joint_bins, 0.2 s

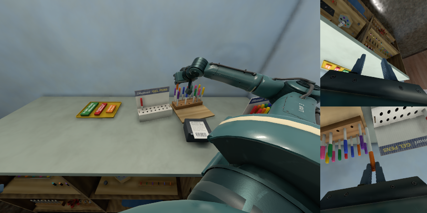R joints 82 94 -73 112 57 -59 49, 489 -525 237, 73 -29 -62, 38 92 1, 12. L joints 120 60 -125 122 -102 60 -126, 467 244 139, 42 -7 -90, 17 99 0, 46. Torso joints 367. Base. Head -40 36. Camera 96 -56 491, 62 -52 -58, -64 -77 0

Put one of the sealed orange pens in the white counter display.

126 108 129 132 112 113 149 21 126 128 127 128 125 126 130 106 132 128 128 128 128 128
